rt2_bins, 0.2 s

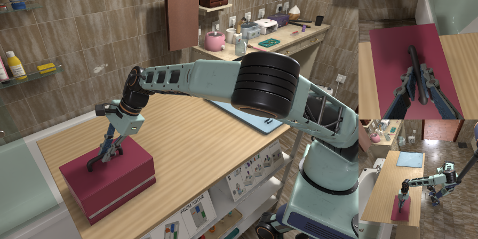R 632 271 165, 38 37 -85, 92 -27 29, 12. Base. Camera 126 610 706, 44 -67 -60, -85 -53 -3

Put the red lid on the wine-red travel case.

0 128 128 125 128 128 128 242 128 128 128
